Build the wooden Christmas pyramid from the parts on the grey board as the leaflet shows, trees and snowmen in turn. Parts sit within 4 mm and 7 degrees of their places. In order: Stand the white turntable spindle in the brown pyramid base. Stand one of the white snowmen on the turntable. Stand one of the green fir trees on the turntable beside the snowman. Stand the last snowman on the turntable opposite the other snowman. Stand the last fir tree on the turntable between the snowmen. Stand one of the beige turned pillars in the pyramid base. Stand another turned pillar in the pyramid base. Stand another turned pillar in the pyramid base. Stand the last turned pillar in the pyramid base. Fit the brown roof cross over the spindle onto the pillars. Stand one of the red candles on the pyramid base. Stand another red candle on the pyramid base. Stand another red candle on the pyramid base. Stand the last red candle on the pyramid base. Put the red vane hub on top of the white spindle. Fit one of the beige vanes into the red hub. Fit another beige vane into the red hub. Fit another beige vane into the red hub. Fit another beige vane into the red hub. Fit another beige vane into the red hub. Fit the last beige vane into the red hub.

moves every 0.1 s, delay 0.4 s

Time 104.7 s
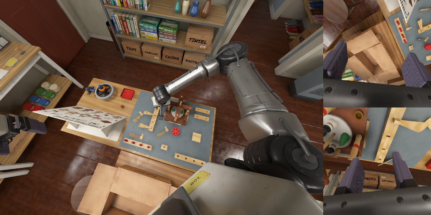C568 R497667313499600510401501484050e568588331 L395589255500600500582500557094e374555177 E465568

R469516455503487502500
R469517454503486502500
R470517454503486502500
R469517455503487502500
R469518456503487503500
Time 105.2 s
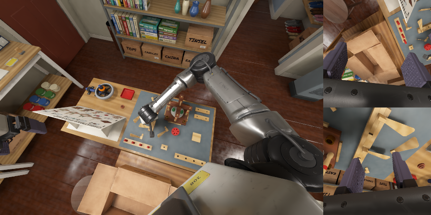C568 R478674291494599514408500461050e543596327 L395589255500600500582500557094e374555177 E465568

R469518458503487503500
R474516464503489502500
R479512473502492502500
R488507484501495501500
R495503493
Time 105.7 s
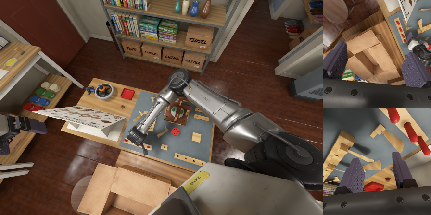C568 R462684268487598518420500441050e520606314 L395589255500600500582500557094e374555177 E465568

hold
hold
hold
R499506502500500500486
R498513503
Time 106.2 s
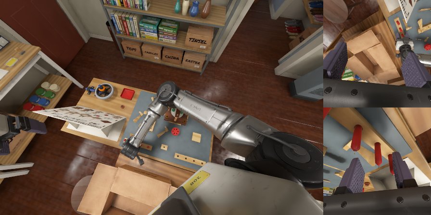C568 R453689256482597519428500431050e510611304 L395589255500600500582500557094e374555177 E465568

R497518503
R497518503
R497517503
R498514503
R499508501
hold
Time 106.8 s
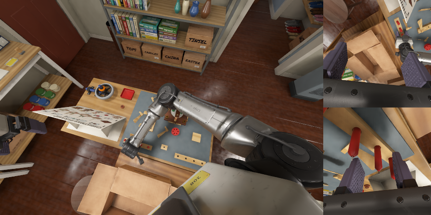C568 R452693257483597519428500431049e510613302 L395589255500600500582500557094e374555177 E465568

hold
R500500500500500501464
hold
R500500500500500500500
hold
